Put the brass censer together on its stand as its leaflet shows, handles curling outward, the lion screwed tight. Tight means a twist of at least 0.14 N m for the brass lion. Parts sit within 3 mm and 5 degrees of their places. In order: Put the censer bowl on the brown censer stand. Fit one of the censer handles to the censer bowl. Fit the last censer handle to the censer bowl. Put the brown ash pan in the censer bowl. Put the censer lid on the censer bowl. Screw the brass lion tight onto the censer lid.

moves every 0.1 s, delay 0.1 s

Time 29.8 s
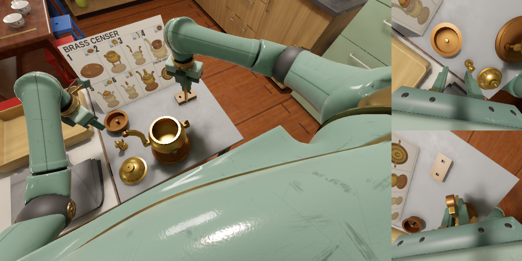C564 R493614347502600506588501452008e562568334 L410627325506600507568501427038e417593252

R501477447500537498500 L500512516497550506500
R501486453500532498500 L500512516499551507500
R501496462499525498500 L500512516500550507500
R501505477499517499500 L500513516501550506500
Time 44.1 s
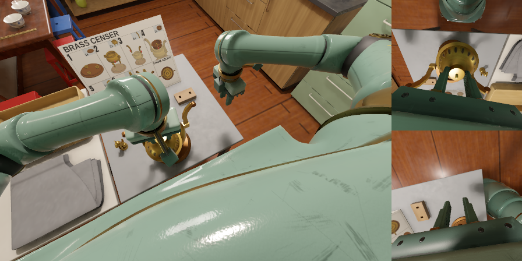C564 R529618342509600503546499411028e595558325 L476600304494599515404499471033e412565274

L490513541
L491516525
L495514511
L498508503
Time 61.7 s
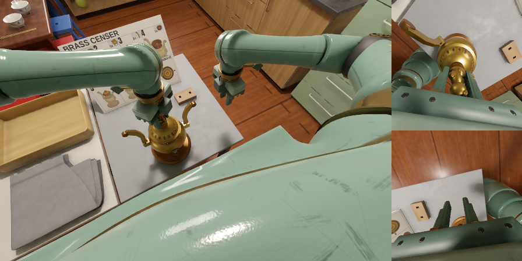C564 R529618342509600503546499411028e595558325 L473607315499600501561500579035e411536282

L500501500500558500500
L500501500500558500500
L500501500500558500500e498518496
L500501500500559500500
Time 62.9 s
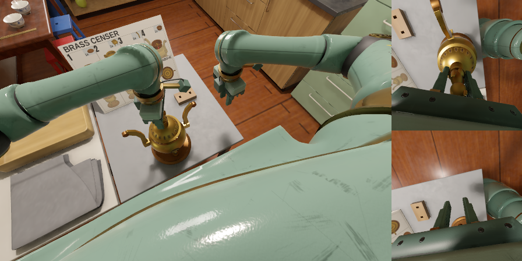C564 R529618342509600503546499411028e595558325 L472608316499600501479501402035e411556278

L501501499500558500500
L501501499500558500500e505516496
L501501499500558500500
L501501499500558500500
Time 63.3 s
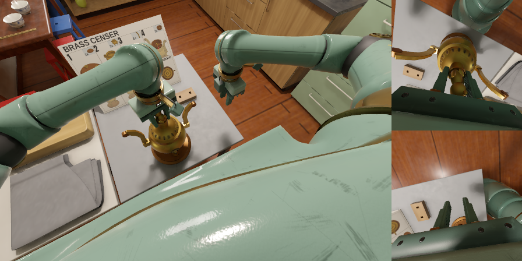C564 R529618342509600503546499411028e595558325 L473608316499600501410500455035e413562276

L501501499500558500500e507515495
L501501499500558500500
L501501499500558500500
L501501499500558500500e508516495
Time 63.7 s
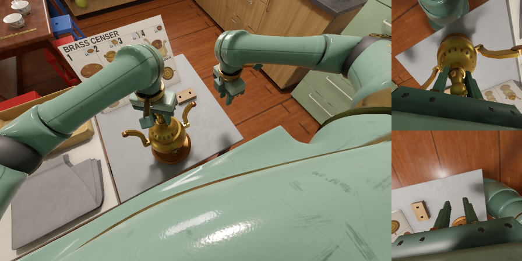C564 R529618342509600503546499411028e595558325 L473608316499600501414499552035e415568274

L501501499500559500500
L501501499500558500500
L500501499500557500500e510516493
L500501499500557500500
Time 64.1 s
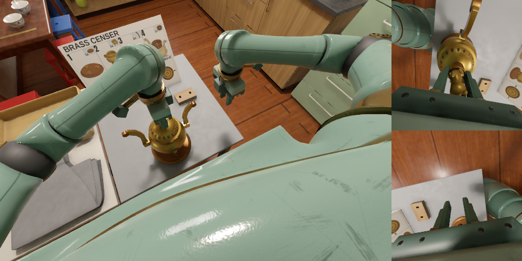C564 R529618342509600503546499411028e595558325 L473608316499600501476499597035e419574272

L500501500500551500523
L501501500500530500500
L501501500500506500500
L500500499500476500500
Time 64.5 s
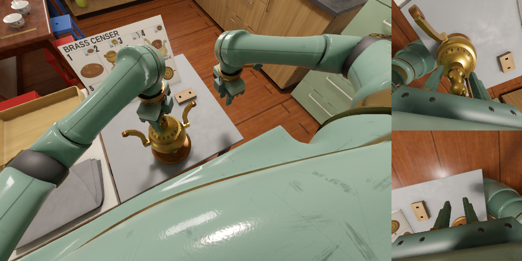C564 R529618342509600503546499411028e595558325 L473609316499600500517500599058e421577271

L499499499500453500500e492491504
L500499500501444500500
L501500500500442500500
L500499500500441499500e491487505
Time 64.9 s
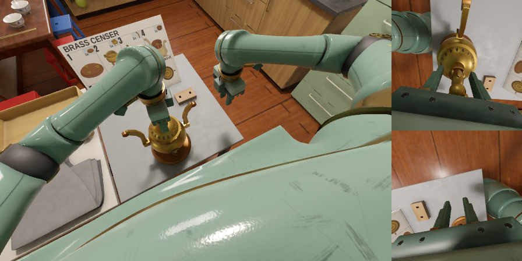C564 R529618342509600503546499411028e595558325 L473608316499600501445499584058e418571273

L499499499500442499500
L500499499500443500500
L500499500500443500500e495487504
L500499500500442500500
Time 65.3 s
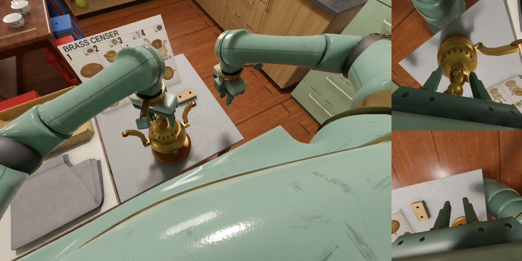C564 R529618342509600503546499411028e595558325 L473608316499600501400500498058e414566275

L500500499500442500500
L500500499500442500500e495488504
L500499500500442500500
L500499500500443500500
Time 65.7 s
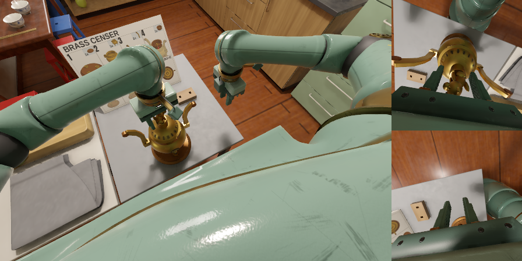C564 R529618342509600503546499411028e595558325 L473608316499600501431500428058e412559277

L500499499500443500500e497488503
L500499499500442499500
L500499499500442499500
L500499500500443500500
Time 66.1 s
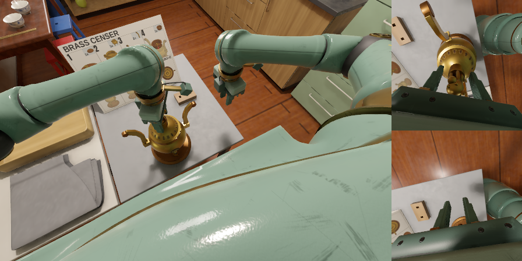C564 R529618342509600503546499411028e595558325 L473608315500600501512501401058e411553278

L500499500499442500500e500486504
L501500499500442500500
L500500499500446500500
L500499500500466499500
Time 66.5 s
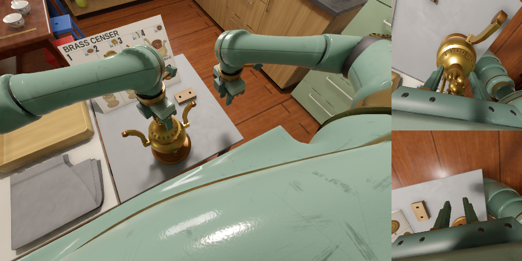C564 R529618342509600503546499411028e595558325 L473608315499600501584501446058e411547280

L500499500500486499460
L500500499500497500460
L500499499500500500460
L500499499500500500490
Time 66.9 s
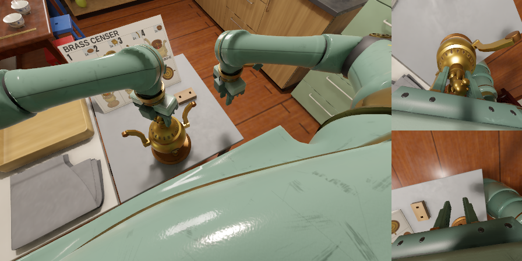C564 R529618342509600503546499411028e595558325 L473608315500600501591501457035e410546280

L500499499500500500490
L500499500500501500490
hold
L500499500500500500500
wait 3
L501500499500525500500e501510498
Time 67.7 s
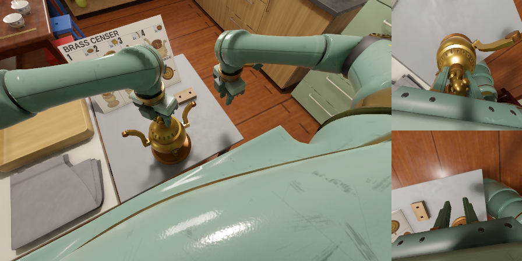C564 R529618342509600503546499411028e595558325 L473608316500600501588501452035e410546280

L501501499500550500500
L501501499500558500500
L500501499500558500500
L500501499500558500500e502517496
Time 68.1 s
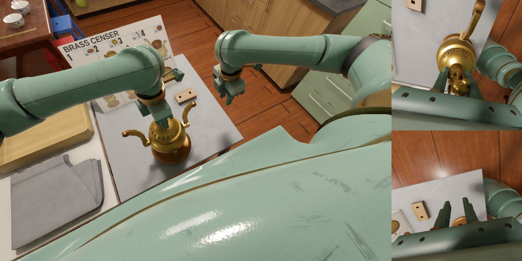C564 R529618342509600503546499411028e595558325 L473608316500600501529501404035e411552279

L500501499500558500500
L500501499500557500500
L500501499500558500500
L500501499500558500500e504516495
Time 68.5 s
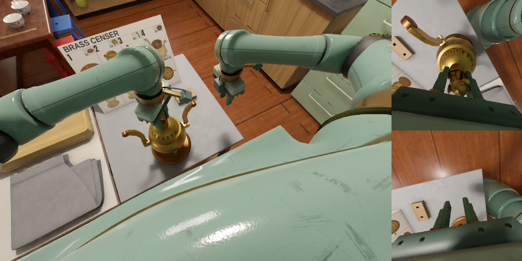C564 R529618342509600503546499411028e595558325 L473608315499600501444500417035e412558277

L500501499500558500500
L500501499500559500500
L500501500500558500500e505516495
L500501500500558500500
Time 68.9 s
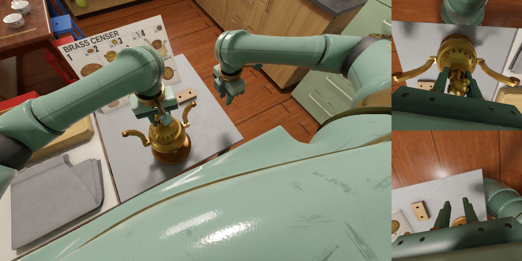C564 R529618342509600503546499411028e595558325 L473608315499600500400499504035e414564275

L500501500500558500500
L499501500500557500500e506516494
L499501500500558500500
L500501500500558500500
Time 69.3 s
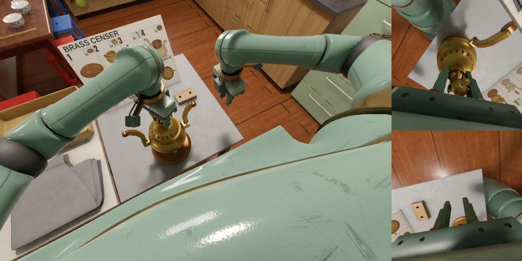C564 R529618342509600503546499411028e595558325 L473608315499600501431499573035e416570273

L500501500500558500500e510515494
L500501501500558500500
L500501501500554500500
L500501500500534500500
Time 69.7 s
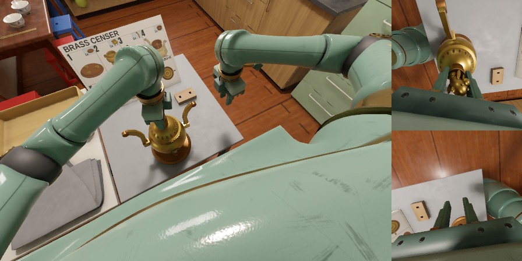C564 R529618342509600503546499411028e595558325 L472608316499600501518499598035e420576271

L501501500500511500523
hold
L500501500500495500500
L500500499500474500500e496497501
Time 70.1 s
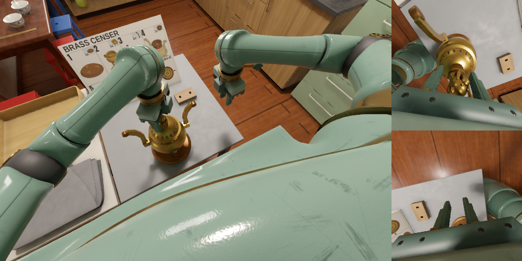C564 R529618342509600503546499411028e595558325 L473609316499600501519500598058e421576271

L500499499500453500500
L500499500500444500500
L500499500500442499500e491488504
L500499499500442499500
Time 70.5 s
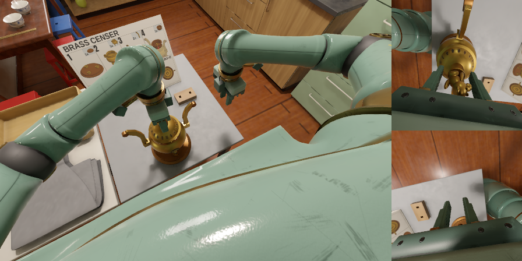C564 R529618342509600503546499411028e595558325 L473609316500600501443499582058e417571273

L500499499500441500500e493488504
L500499500500442500500
L500500500500443500500
L500500499500442500500e495487504
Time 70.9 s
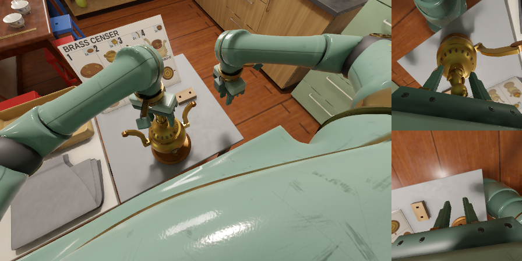C564 R529618342509600503546499411028e595558325 L473609316500600501400500507058e414565275

L500499499500441500500
L500499499500442500500
L500499500500443500500e496488504
L500499500500443500500
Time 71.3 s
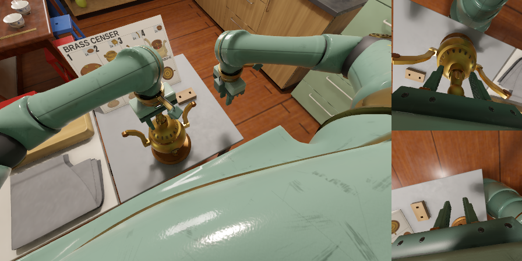C564 R529618342509600503546499411028e595558325 L473609316499600501433500425058e412559277

L500499499500443500500
L500499499500442500500e497487503
L500500499500442499500
L500500500500442499500
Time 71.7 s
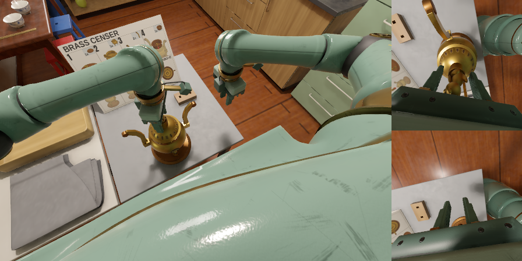C564 R529618342509600503546499411028e595558325 L473609316499600501516501401058e410553278

L500499500500442500500
L500499499499442500500e500487503
L500499499499442499500
L500500499500442500500
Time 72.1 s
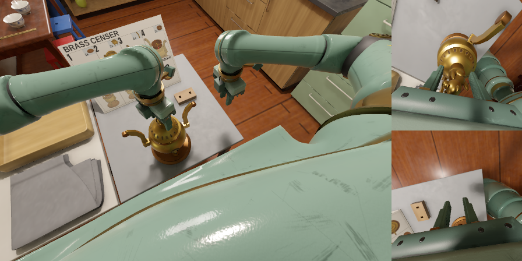C564 R529618342509600503546499411028e595558325 L473609316500600501587501451058e410547280

L500500500500443500500
L501499500500443500500e501488503
L500499499500442500500
L500499499500442500500
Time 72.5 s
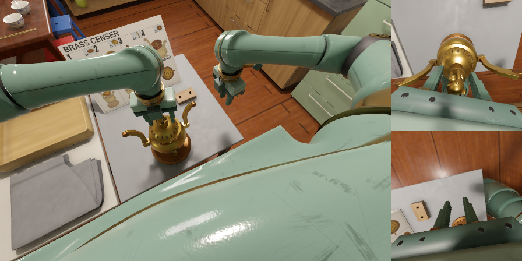C564 R529618342509600503546499411028e595558325 L473609316499600501588500548058e411541281

L500499500500443500500
L500499500500444500500
L500499499500448500500e501489501
L500500499500468500500
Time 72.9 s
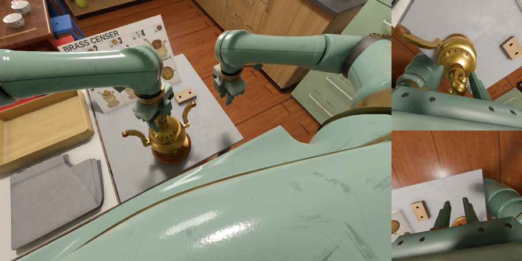C564 R529618342509600503546499411028e595558325 L473608316499600500533500595058e412534282

L500500500500489500460
L500499500500499500460
L500499499501501500460
L500499499501501500490
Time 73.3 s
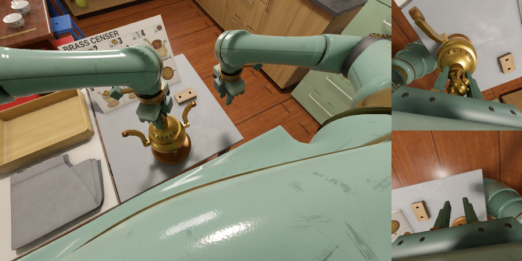C564 R529618342509600503546499411028e595558325 L473608316499600501523499597035e412534282

L500500499500500500490
L500500499500500500490
hold
hold
hold
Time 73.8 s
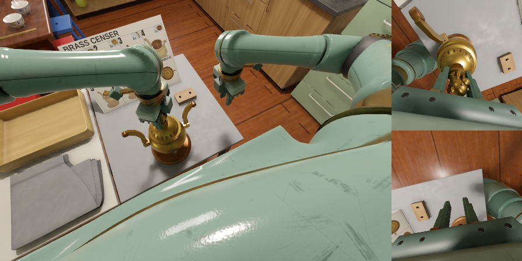C564 R529618342509600503546499411028e595558325 L473608316499600501523500597035e412534282

hold
L500500500500525500500
L501501500500550499500
L501501500500557499500
L501501500500558500500
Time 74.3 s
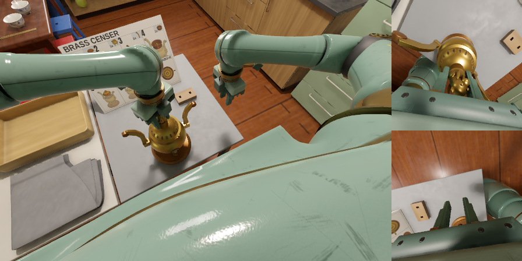C564 R529618342509600503546499411028e595558325 L473609316499600500574500567035e411538282

L501501500500559500500
L501501500500558500500e498519496
L501501500500557499500
L500501500500559500500
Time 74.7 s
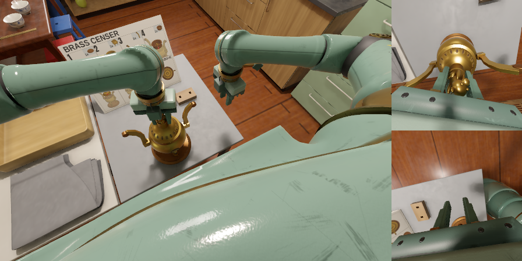C564 R529618342509600503546499411028e595558325 L473609316499600501599501484035e411545281

L501501500500558500500
L501501500500558500500
L501501500500558499500e500518496
L500501499500558500500
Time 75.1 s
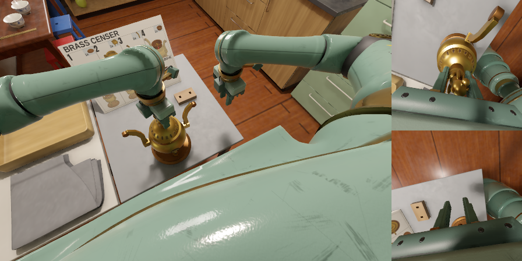C564 R529618342509600503546499411028e595558325 L473609316499600501549501413035e411551279

L500501499500559500500
L500501499500558500500e503516495
L500501499500557500500
L500501500500558500500
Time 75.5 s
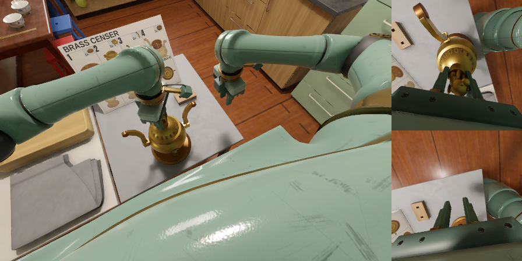C564 R529618342509600503546499411028e595558325 L473609316499600501452501412035e411557277

L500501500500558500500e504515496
L500501500500558500500
L500501500500558500500
L500501500500558500500e505515495
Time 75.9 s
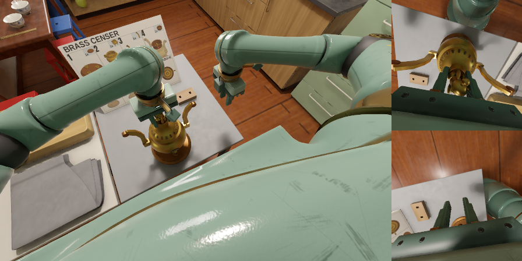C564 R529618342509600503546499411028e595558325 L473609316500600501402500483035e413563276

L500501500500558500500
L500501500500558500500e506515495
L500501500500558500500
L500501500500557500500e508515495
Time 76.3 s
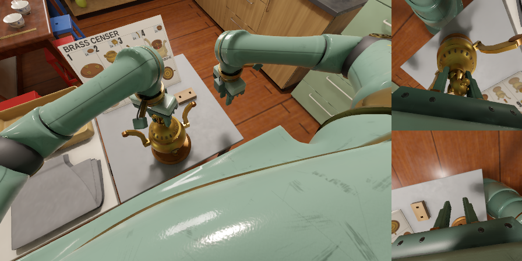C564 R529618342509600503546499411028e595558325 L473609316500600501425499566035e415569274

L500501500500558500500
L500501500500558500500
L500501500501558500500e510516494
L500501500501554500500
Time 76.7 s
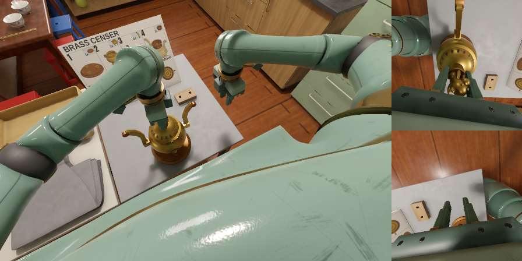C564 R529618342509600503546499411028e595558325 L473609316500600501493499600035e419575271

L500501500500534500500
L500501500500511500523
hold
L500500500501495500500
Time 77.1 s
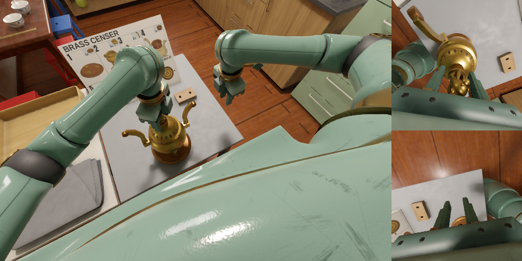C564 R529618342509600503546499411028e595558325 L473609316500600500524500597058e420577271

L500499500500474500500e497496501
L500499500500453500500
L500499500500445500500
L500499499500443500500e491487505
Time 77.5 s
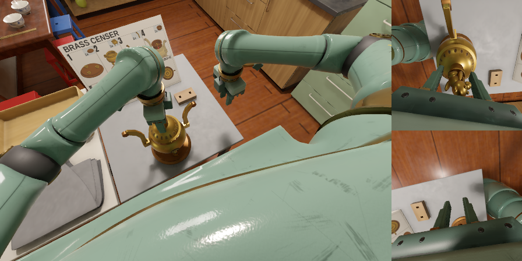C564 R529618342509600503546499411028e595558325 L473609316499600501464499593058e418573272

L500499499500442500500
L500498500500442500500
L500498500500442500500e493487504
L500499499500442499500
